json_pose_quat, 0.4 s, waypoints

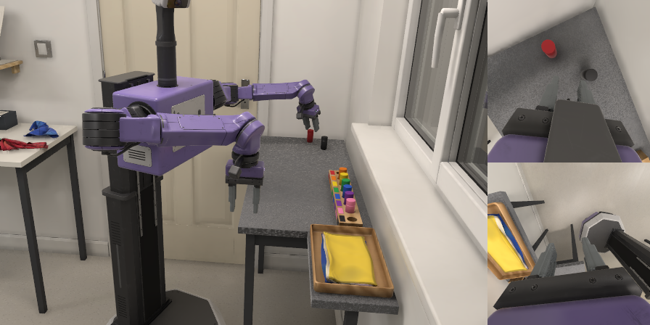R 445 -239 972, 0 0 -100, -94 -33 0, 50. L 306 788 903, 12 42 -90, 96 -27 0, 39. Base. Camera 909 -1235 1515, -40 85 -36, 90 43 2
{"right": {"position": [0.445, -0.239, 0.972], "rotation": [0.002, -0.817, 0.577, 0.002], "gripper": 0.050}, "left": {"position": [0.306, 0.788, 0.903], "rotation": [0.133, -0.777, -0.589, -0.177], "gripper": 0.039}, "base": [0.000, 0.000, 0.000]}

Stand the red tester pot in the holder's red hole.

{"left": {"position": [0.273, 0.857, 0.899], "rotation": [0.148, -0.737, -0.637, -0.171]}}
